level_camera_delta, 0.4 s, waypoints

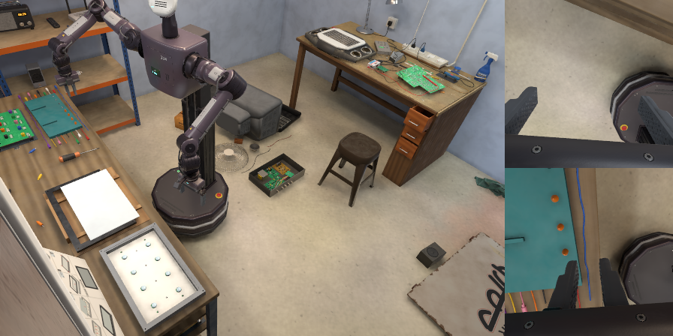R -938 1150 1735, 0 100 0, 77 0 64, 22. L -177 1171 1025, 0 100 0, -82 0 58, 110. Base. Camera 2069, 5 69 72, 100 -7 0

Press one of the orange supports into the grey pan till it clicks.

R501499499500500500500 L501501499500500500500 B498478498
